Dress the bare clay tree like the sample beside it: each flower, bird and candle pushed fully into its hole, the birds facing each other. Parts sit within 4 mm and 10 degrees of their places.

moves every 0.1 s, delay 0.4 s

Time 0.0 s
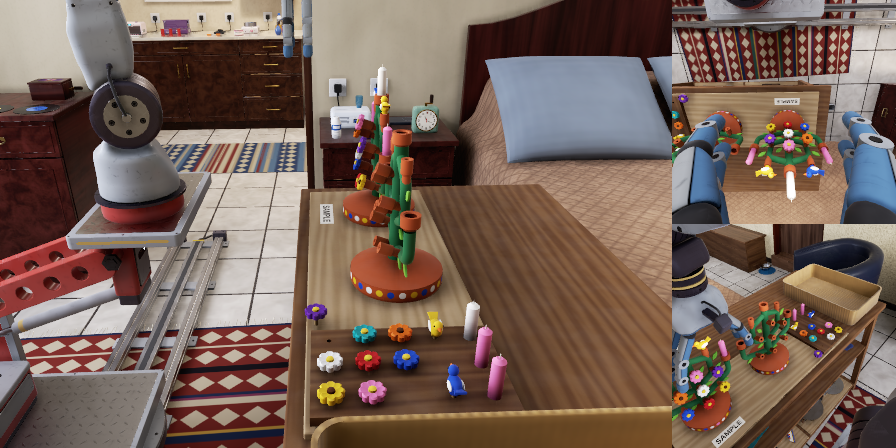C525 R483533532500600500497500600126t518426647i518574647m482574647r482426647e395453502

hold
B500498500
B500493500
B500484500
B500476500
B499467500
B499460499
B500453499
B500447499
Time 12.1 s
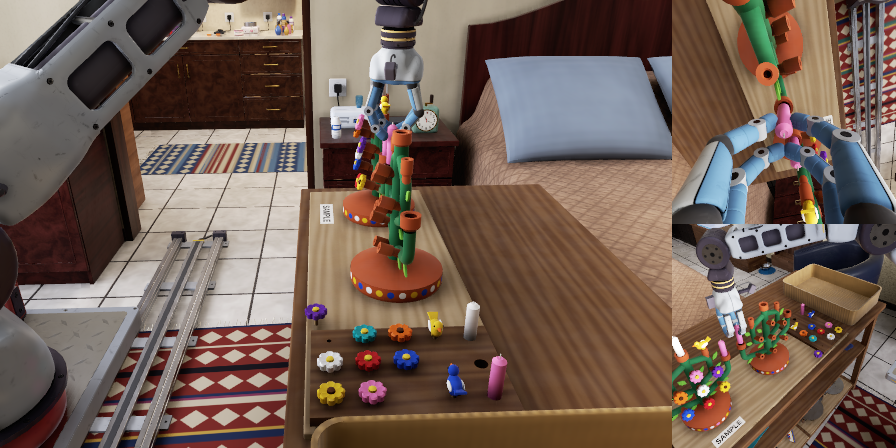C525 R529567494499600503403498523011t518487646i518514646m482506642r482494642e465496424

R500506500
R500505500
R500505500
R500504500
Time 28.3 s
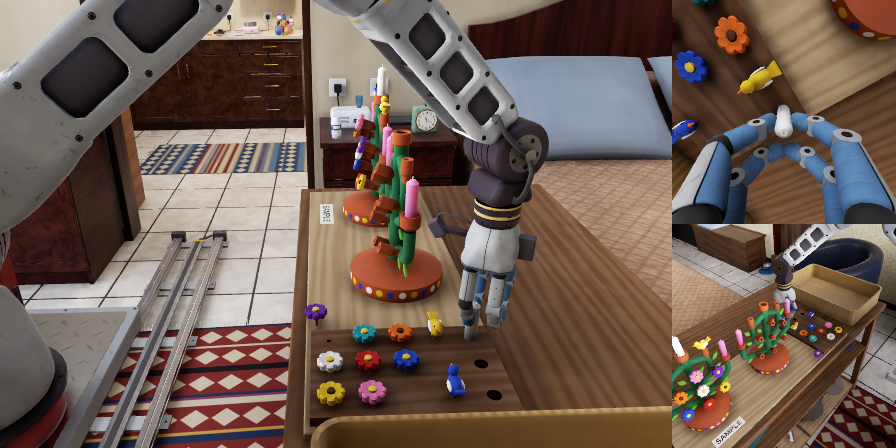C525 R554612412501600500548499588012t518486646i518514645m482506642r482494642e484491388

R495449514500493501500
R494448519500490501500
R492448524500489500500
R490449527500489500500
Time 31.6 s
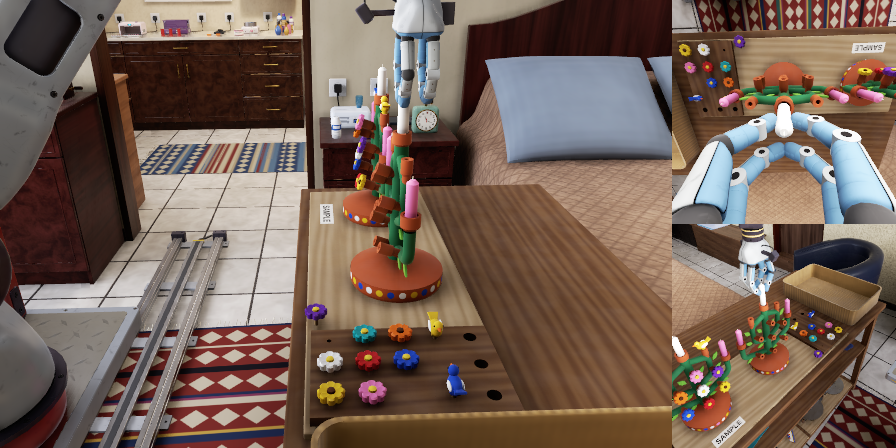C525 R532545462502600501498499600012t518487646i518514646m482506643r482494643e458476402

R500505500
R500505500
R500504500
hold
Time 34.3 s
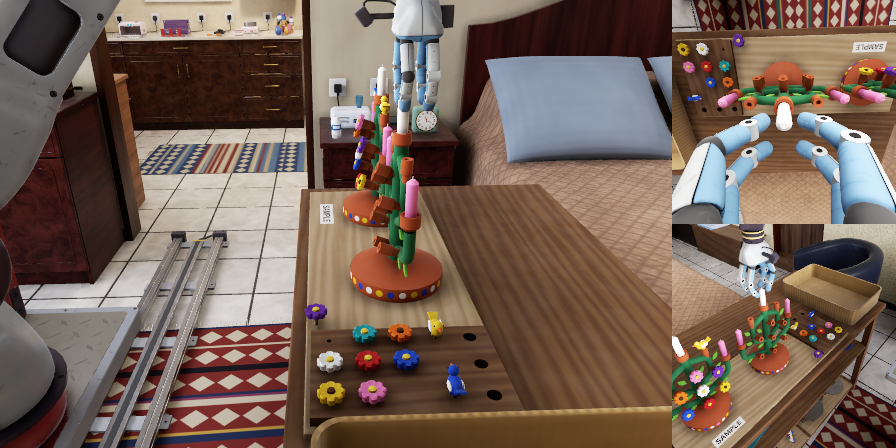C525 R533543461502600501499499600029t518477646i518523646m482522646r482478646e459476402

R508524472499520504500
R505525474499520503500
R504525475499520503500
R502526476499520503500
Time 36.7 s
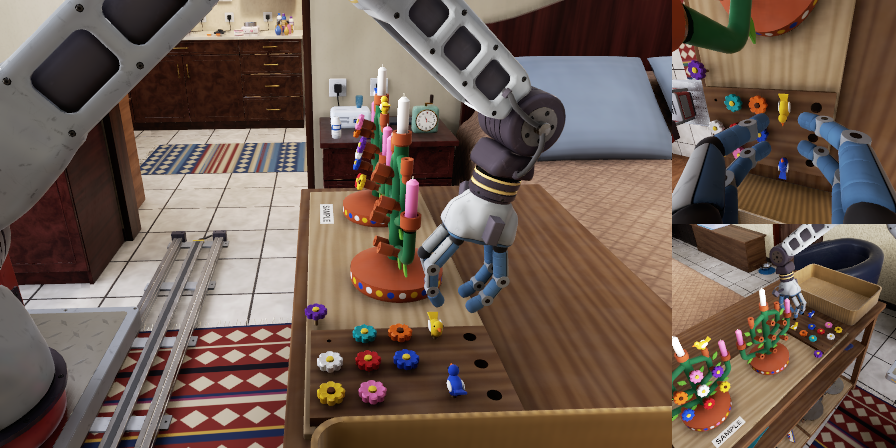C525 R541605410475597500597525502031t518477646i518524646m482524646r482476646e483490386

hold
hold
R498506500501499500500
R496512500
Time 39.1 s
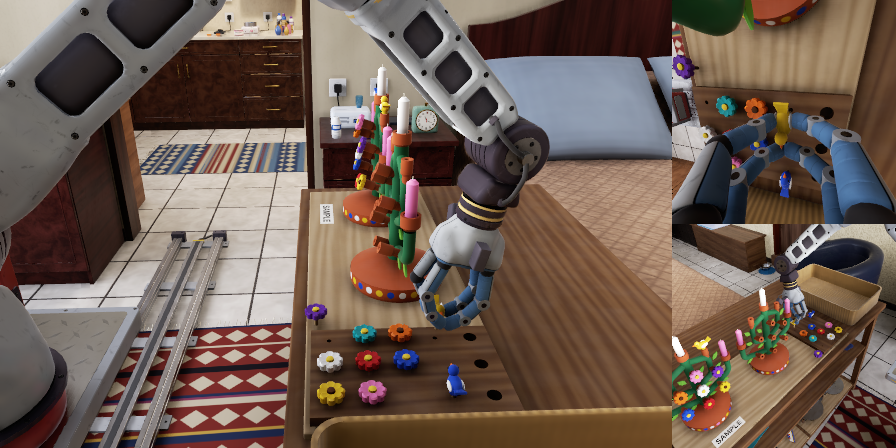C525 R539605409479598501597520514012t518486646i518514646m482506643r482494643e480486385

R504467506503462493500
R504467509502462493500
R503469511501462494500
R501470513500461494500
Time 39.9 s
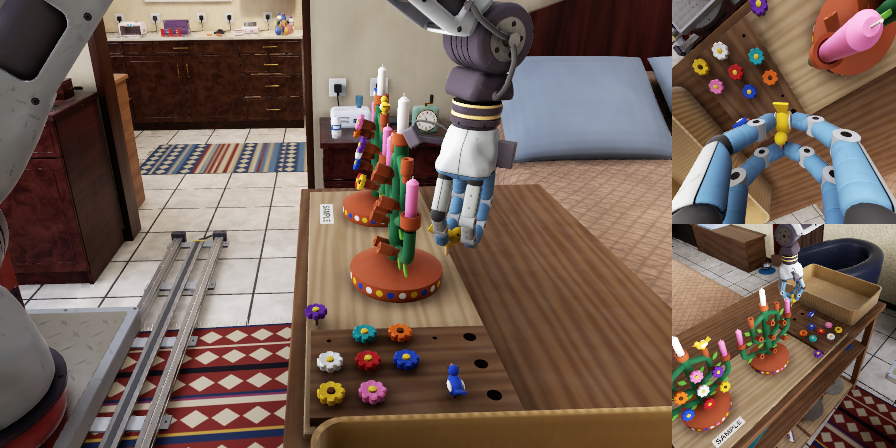C525 R542578414499600499538502593012t518486646i518514646m482506643r482494643e465473384

R493476521497461495500
R493478522496461495500
R492479523495461495500
R491480523495461496500
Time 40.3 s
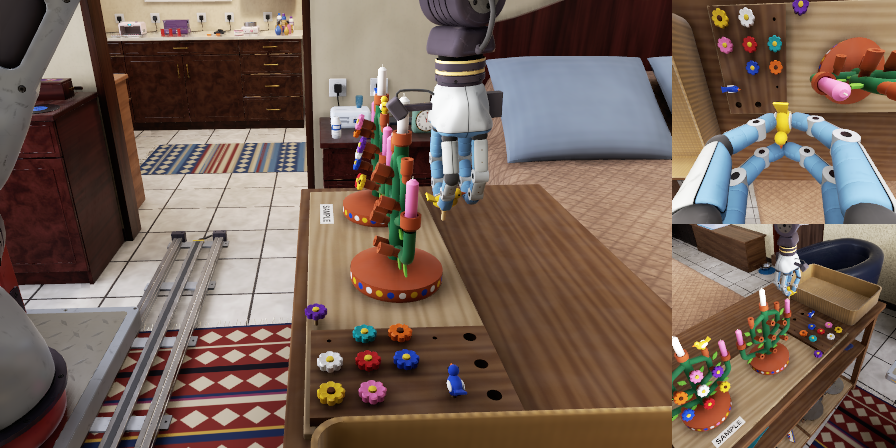C525 R541566421508600499484503599012t518486646i518514646m482506643r482494643e457469385

R490482524495461496500
R490483526494460496500
R489485527493460496500
R487488527493461496500
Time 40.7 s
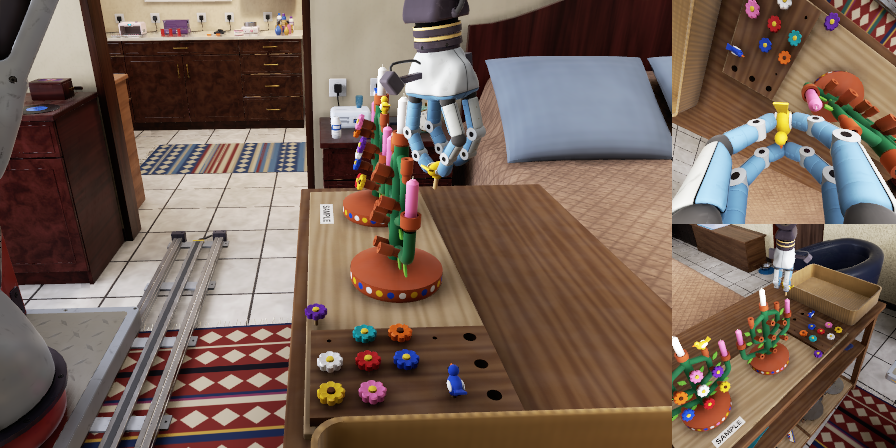C525 R538558430515599499436511576012t518486646i518514646m482506643r482494643e451466386

R484490528493465497500
R483493529494470497500
R487500522496480499500
R492507512499490500500
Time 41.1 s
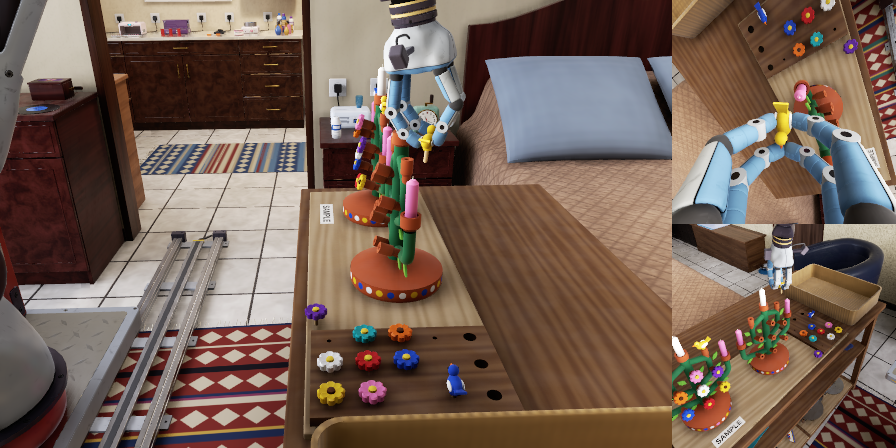C525 R534552441521598500407520529012t518486646i518514646m482506643r482494643e446465389

R497510505
R498507502
hold
R500501500
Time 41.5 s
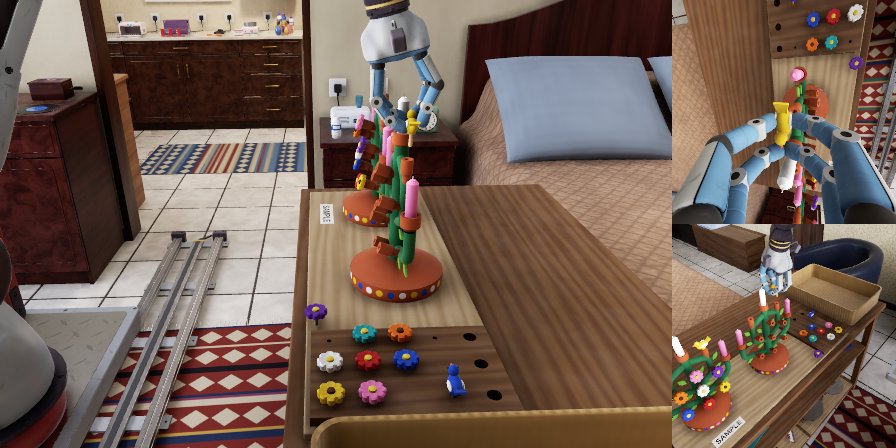C525 R529551450523597501403523498012t518486646i518514646m482506643r482494643e444464392

hold
hold
R500501499500500499500
R500504499500499497500
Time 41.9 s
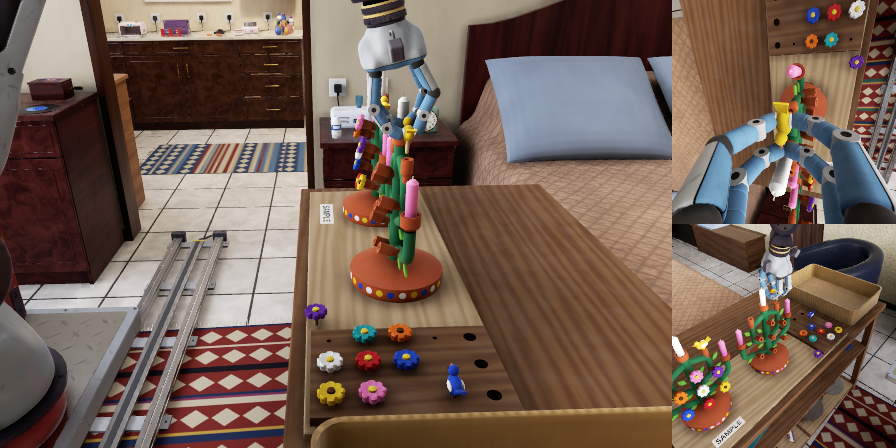C525 R528553451523597501403523498012t518486646i518514646m482506643r482494643e444465392

R499505499501498495500
R499506500
R499505500
R500506501
R499505500
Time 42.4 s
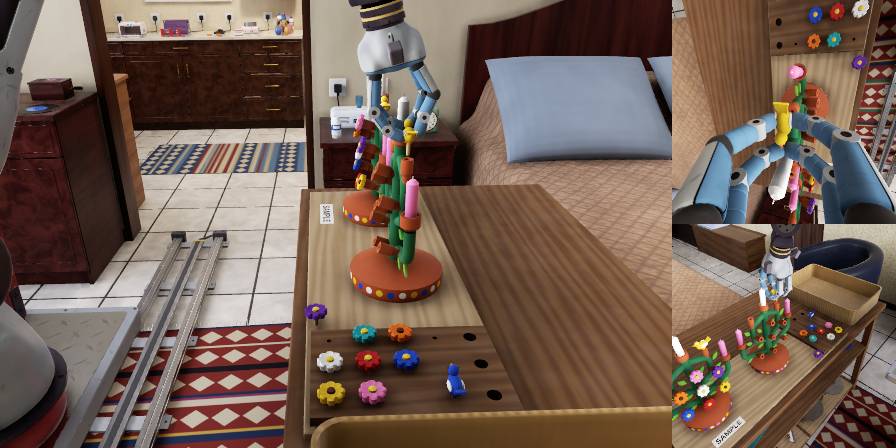C525 R528554450527596502404527497012t518486646i518514646m482506643r482494643e443464391

R500505500
R500505500
R500505500
R500505500
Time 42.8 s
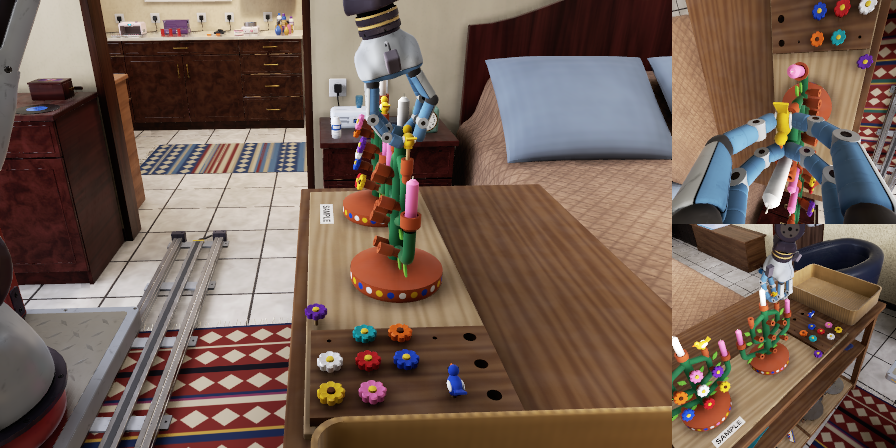C525 R528556450528596503404528497012t518486646i518514646m482506643r482494643e443464391

R500505500
R500505500
R500504500
R500504500
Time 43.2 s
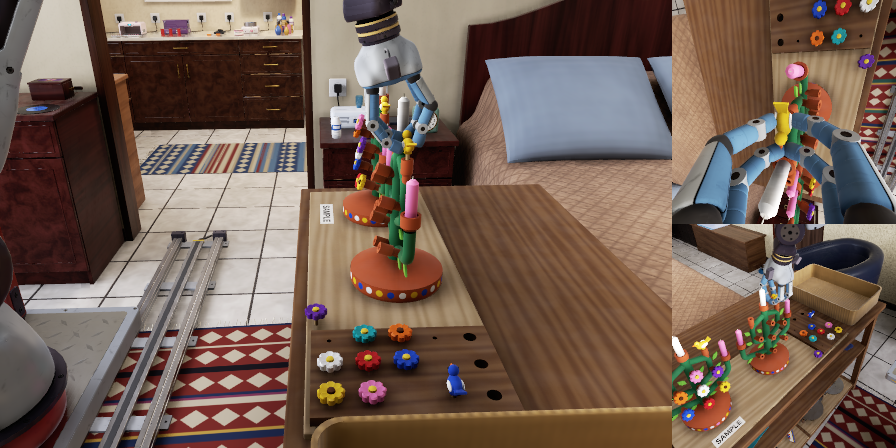C525 R528558450528596503404528497012t518486646i518514646m482506643r482494643e443464392

hold
hold
hold
Rt500507497i500489496m500494497r500505497
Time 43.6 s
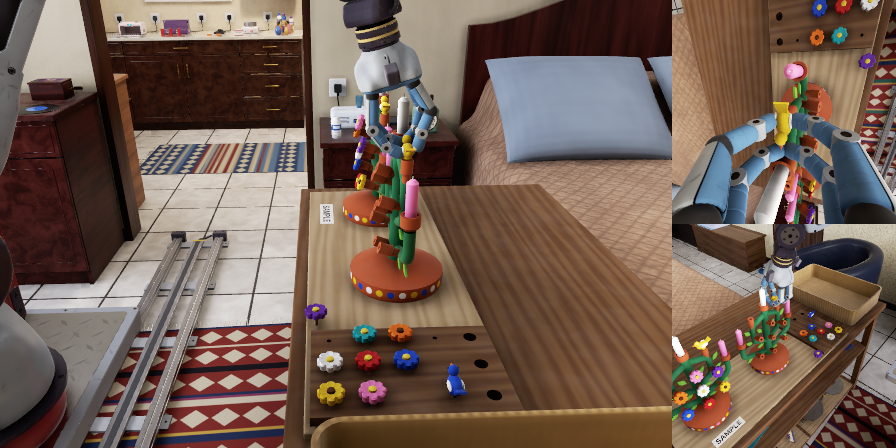C525 R528560450528596503404528497012t518486646i518514646m482506643r482494643e444465392

Rt500501500i500499500m500499500r500501500
Rt500499500i500501500m500501500r500499500
R500501500
Rt500499500i500501500m500501500r500499500
Ri500501500m500501500
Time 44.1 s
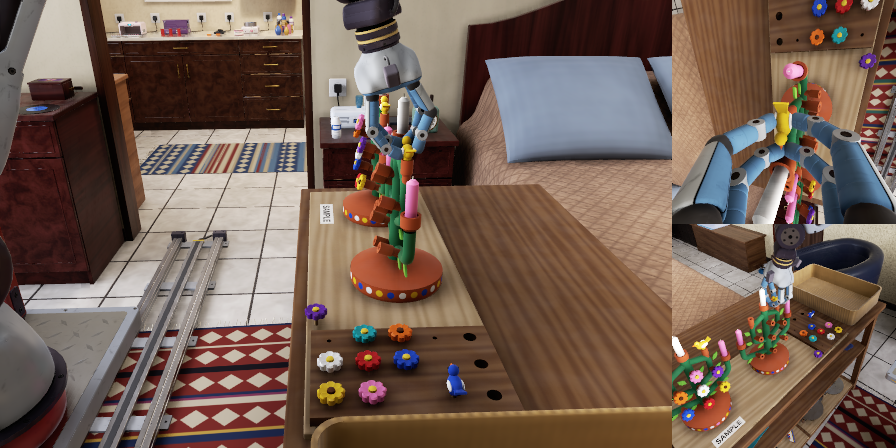C525 R528560450528596503404528497013t518485646i518514646m482506643r482494643e444465392

Rt500496500i500505500m500504500r500496500
Rt500492500i500508500m500511502r500489502
Ri500506500m500512502r500487502
Rt500497500m500511502r500489502
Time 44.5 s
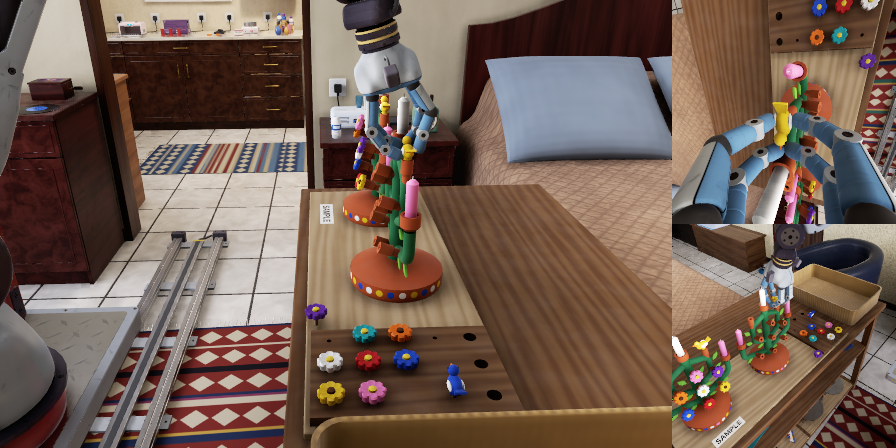C525 R528561450528596503404528497017t518483646i518516646m482508644r482492644e444465392

hold
Rm500504501
R499495499r500498501
R496485499
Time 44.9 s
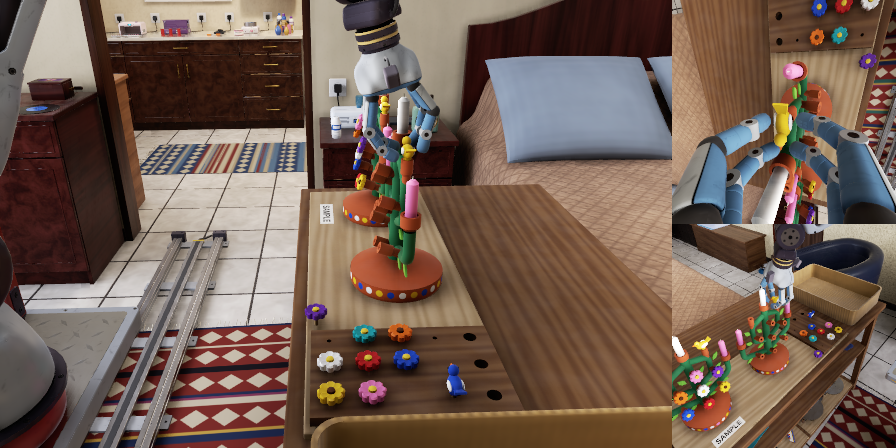C525 R528561450528596503404528497031t518476646i518523646m482517645r482482645e444465392

R493479491501504500500
R491482475504511501500
R492491461506521503500t500499500i500501500m500502500r500499500
R495500458508530504500
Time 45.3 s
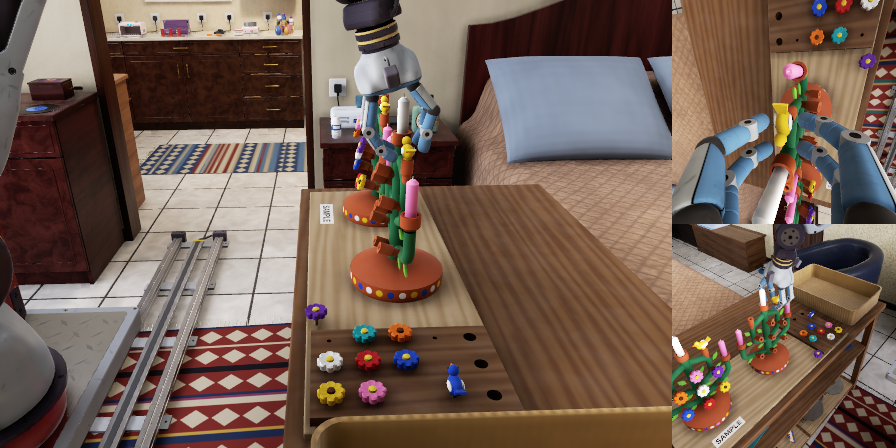C525 R528560450528596503404528497030t518477646i518523646m482522646r482478646e443464391

R499508462509536505500
R501512464509539505500
R502515465508539505500
R503517466508539504500
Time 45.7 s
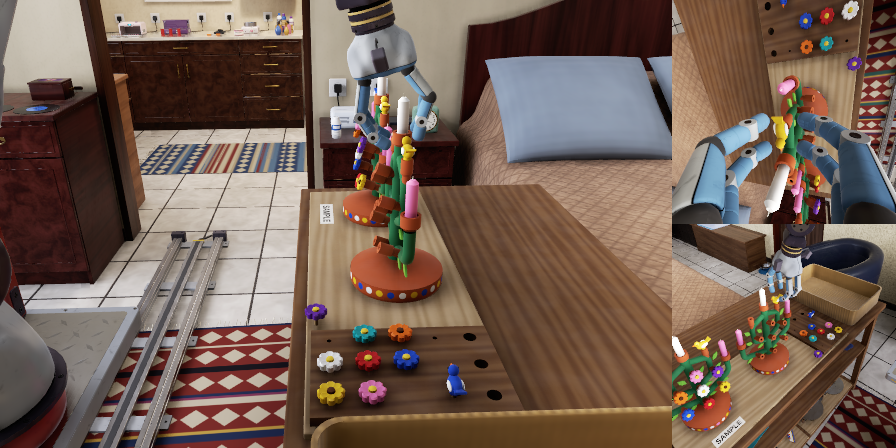C525 R525554440526596503405525518031t518476646i518523646m482523646r482477647e437460383

R505518467508539504500
R506520468507540504500
R507521470506539505500
R507522471506539505500
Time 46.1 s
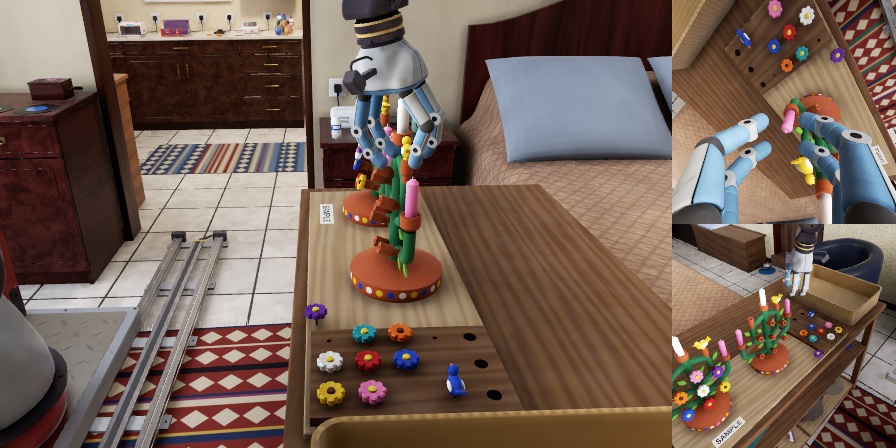C525 R525559425521598502427514567032t518476646i518524646m482524646r482476647e438459379

R508523471506539504500
R508524472505540504500
R508524472505540504500
R509525473504540504500
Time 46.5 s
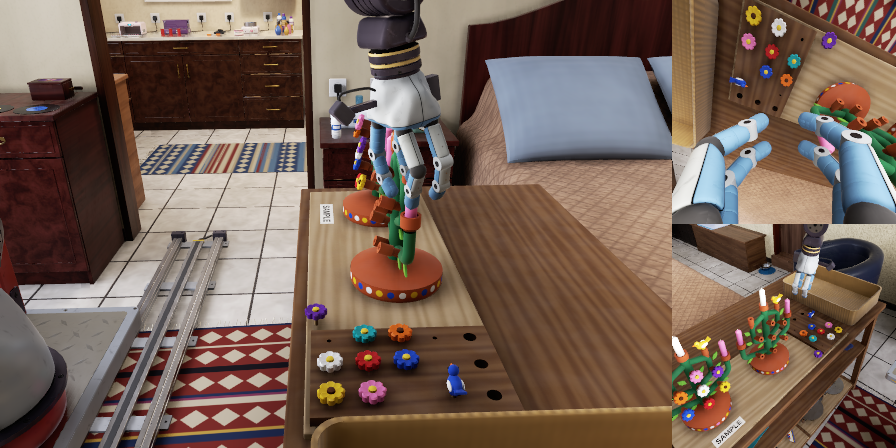C525 R527567412516599502472503596032t518476646i518524646m482524646r482476647e442460376

R509525473504540504500
R510526475503540504500
R510526475503539504500
R510527476502539504500
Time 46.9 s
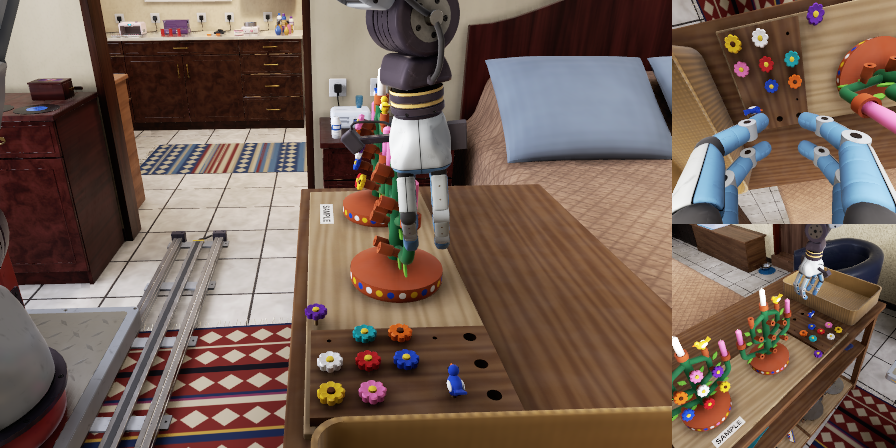C525 R530577401511599502528495596032t518476646i518524646m482524646r482476647e449463374

R509528476502540504500
R509529478501540503500
R508531480501538503500
R507535483500532503500
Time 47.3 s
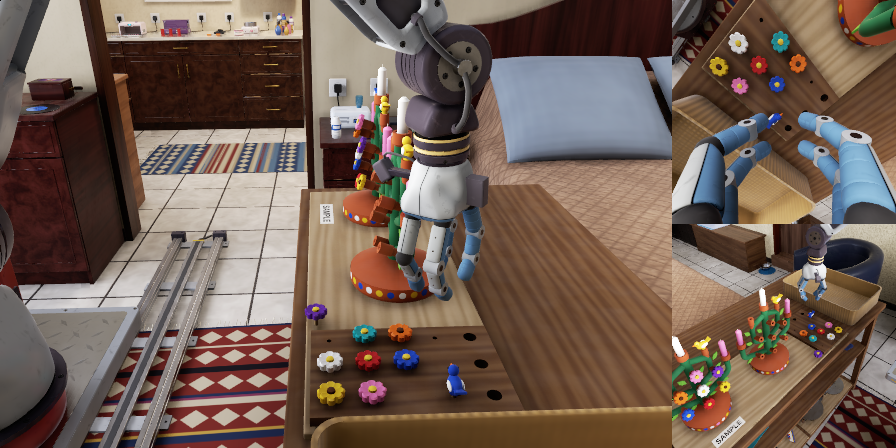C525 R534587390506600502574494567032t518476646i518524646m482524646r482476647e459467372

R506534487500523502500
R503527493500513501500
R501518497
R500512500
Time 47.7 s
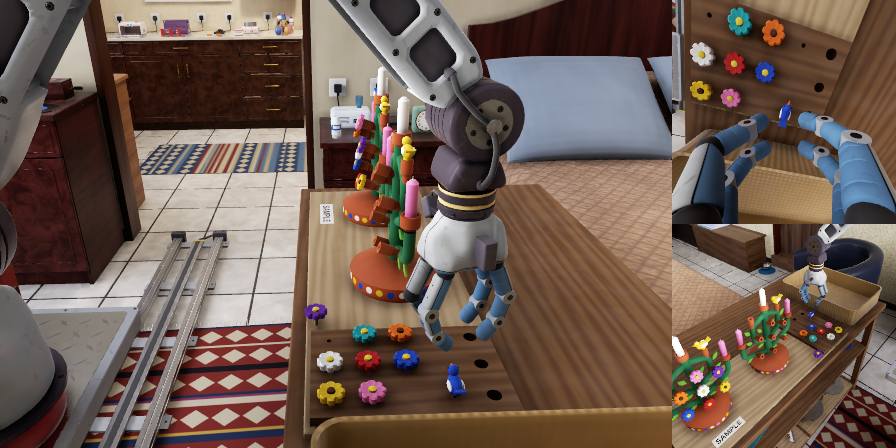C525 R537599382502600501598498518032t518476646i518524646m482524646r482476647e469474370

R500506500
R500502500
hold
hold
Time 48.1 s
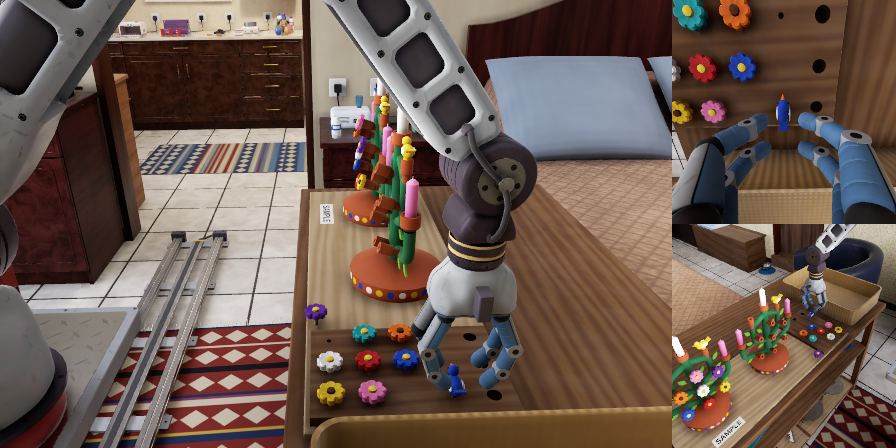C525 R539610379500600501600500502032t518476646i518524646m482524646r482476647e475478370

hold
R499509500
R499517500499499499500
R500519500
R500512500t500501500i500499500m500499500r500502500
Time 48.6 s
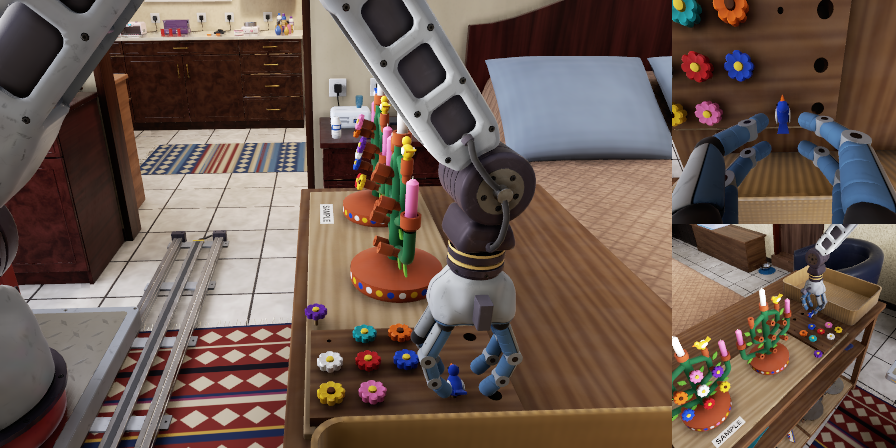C525 R539611379500600501600500502032t518476646i518524646m482524646r482476647e475478370

R500507500t500505500i500495500m500495500r500505500
Rt500508500i500492500m500492500r500509500
Rt500510500i500490500m500489500r500511500
Rt500503500i500498500m500498500r500502500
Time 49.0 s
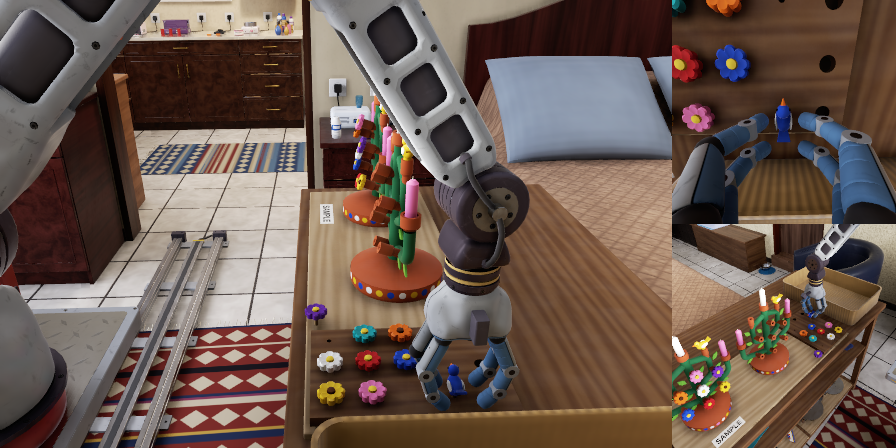C525 R539617379501600500600499503032t518476646i518524646m482524646r482477647e478481371

Rt500505499i500493498m500493498r500507498
Rt500509496i500486494m500488494r500513494
Rt500513494i500480492m500481492r500519491
R500499500m500486494r500515493
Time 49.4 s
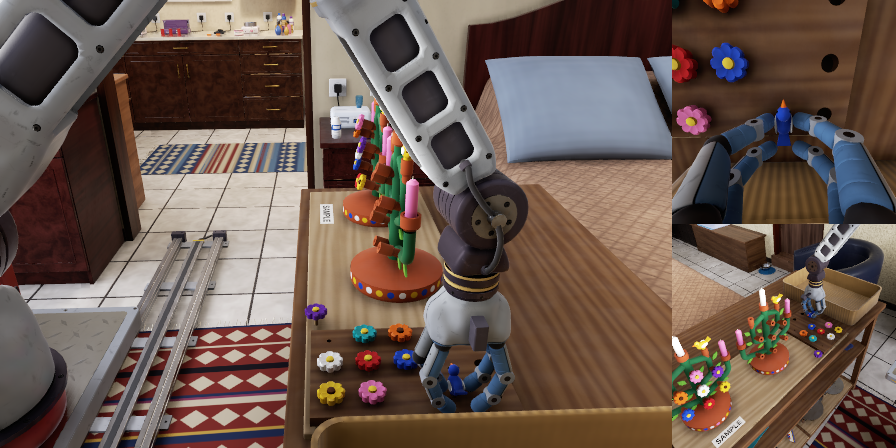C525 R539618379501600500600499503016t518484647i518516647m482515646r482486647e479481371

R500491500t500513495m500490496
R500481501500499500500
R497468505500496500500
R494460511500491500500
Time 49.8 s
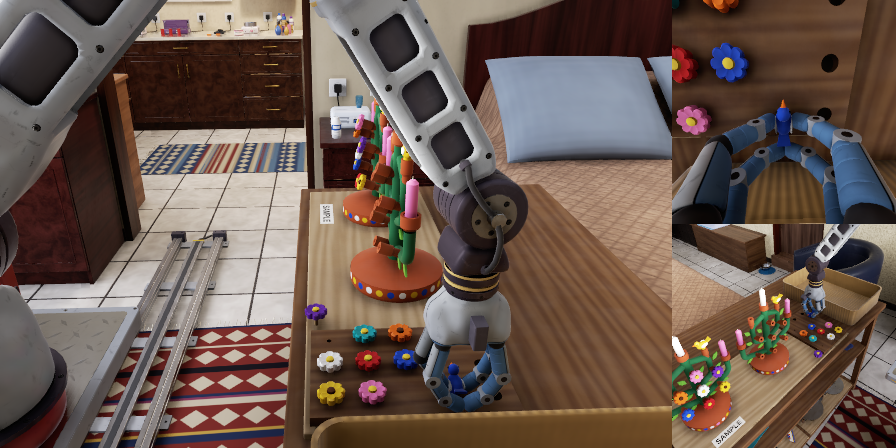C525 R539617379501600500600499503012t518486646i518514646m482506642r482495642e479481371

R488456520500482500500
R484458527500472501500
R481461533500465501500
R481464535500462501500
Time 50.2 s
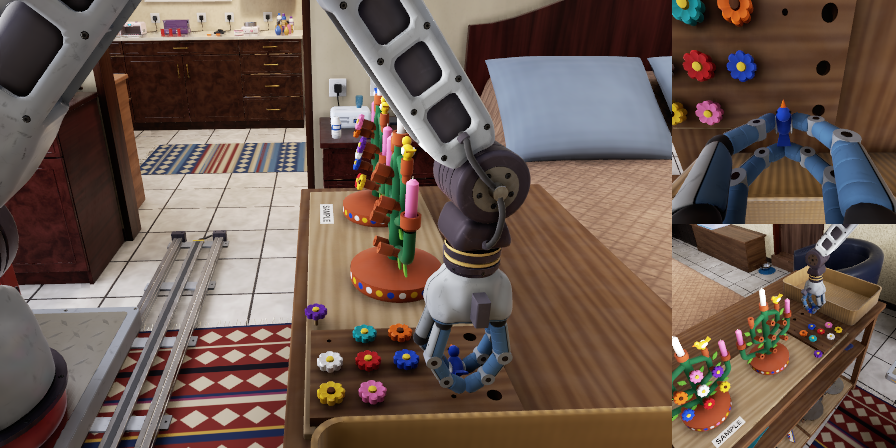C525 R537606381501600500600499509012t518486646i518515646m482506643r482495643e471475371

R480466537499461500500
R480467538499460500500
R480469539500460501500
R481471540500461501500
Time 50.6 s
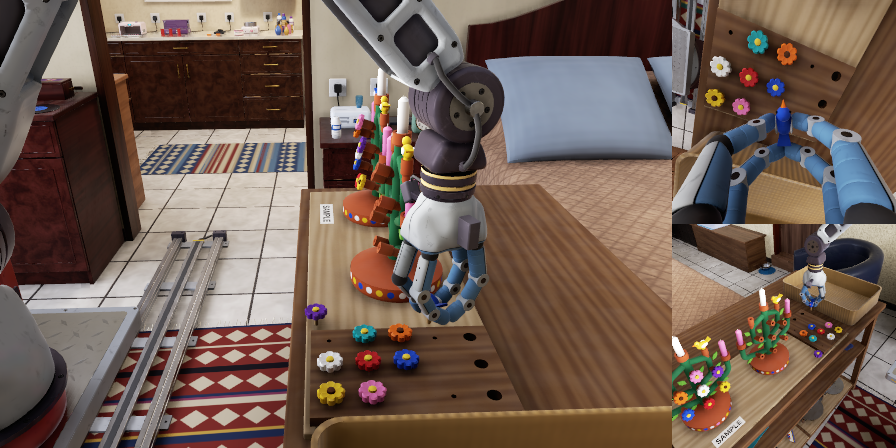C525 R530590393501600501586499551012t518486646i518515646m482506643r482495643e459467375

R481471541500461501500
R481472542500461501500
R482473542500461501500
R482474543500461500500
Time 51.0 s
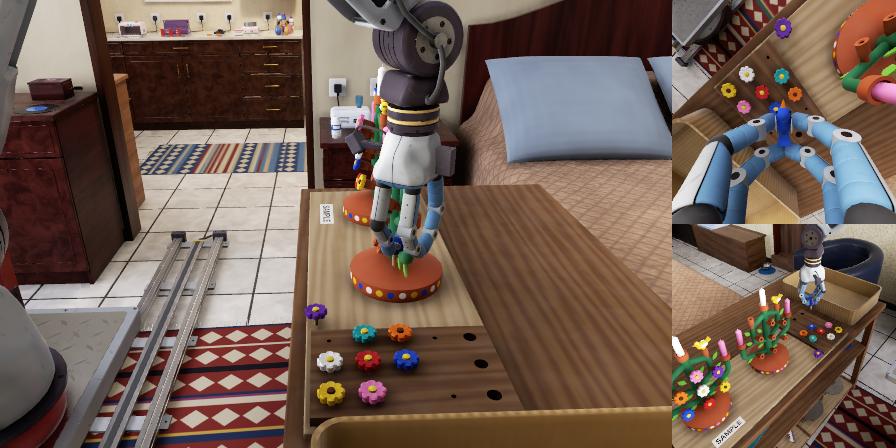C525 R522577409501600500546500589012t518486646i518515646m482506643r482495643e449463378

R484473544500460500500
R486474545500460501500
R488477546500461501500
R490478548501461501500
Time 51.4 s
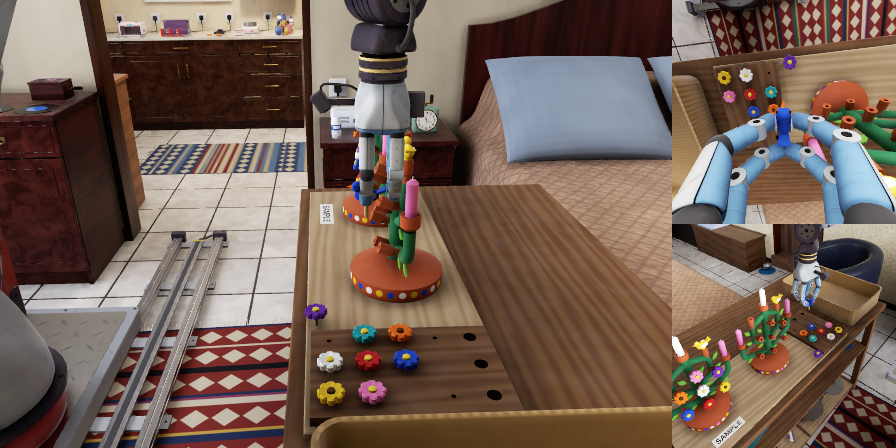C525 R514566426500600500493500600012t518486646i518515646m482506643r482495643e442461382

R494479549501461501500
R498481550500461501500
R505484551500461500500
R513488550500461500500
